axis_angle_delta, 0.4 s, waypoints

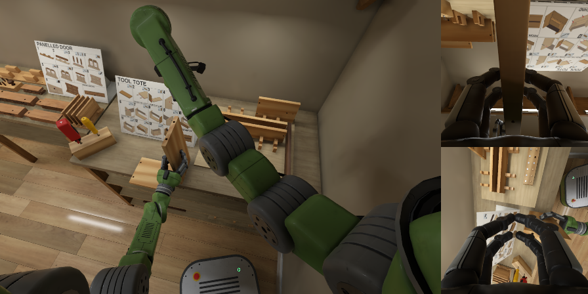R 629 31 1204, 21 -19 -96, -95 19 -24, 0, tips 18 -5 146, 18 8 146, -18 9 147, -18 -10 147. L 569 107 940, 94 -35 0, 35 94 0, 9, tips 19 12 146, 18 -13 146, -18 -12 146, -18 13 145. Base. Camera 104 -8 1664, 55 -7 -83, -13 -99 0

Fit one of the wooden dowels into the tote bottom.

right position: -0.4 2.5 -1.9; rotation: -0.24 0.17 0.96 27.8; thumb: 0.0 0.2 -0.1; index: 0.0 -0.3 -0.2; middle: 0.0 -0.7 -0.2; ring: 0.0 0.7 -0.3
left position: -0.1 0.0 -0.2; rotation: 0.80 0.19 -0.57 0.1; gripper: 0.0; thumb: 0.0 -3.3 -2.0; index: -0.1 4.8 -3.9; middle: -0.1 4.8 -4.1; ring: -0.1 -4.5 -3.4
base: 0.0 0.0 0.0
